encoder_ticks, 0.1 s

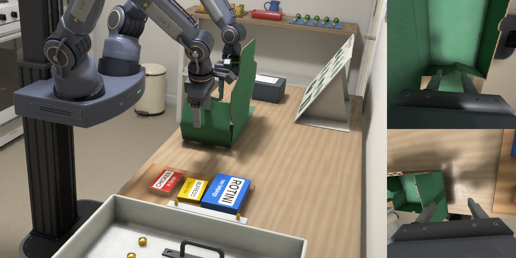R joints 1 34 0 98 -6 47 3, 482 -178 131, 1 27 -96, -1 -96 -27, 80. L joints -27 47 -24 96 -4 42 -79, 491 129 85, 1 0 -100, -100 3 -1, 47. Torso joints 534. Base. Camera 824 -1417 644, -26 88 -40, 95 31 6
2064,2435,2043,3167,1984,2586,2079,80,1745,2586,1778,3144,2002,2522,1144,47,534,0,0,2048

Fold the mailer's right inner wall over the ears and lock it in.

2037,2474,2069,3171,2012,2544,2110,67,1753,2596,1783,3142,2004,2519,1139,48,534,0,0,2048
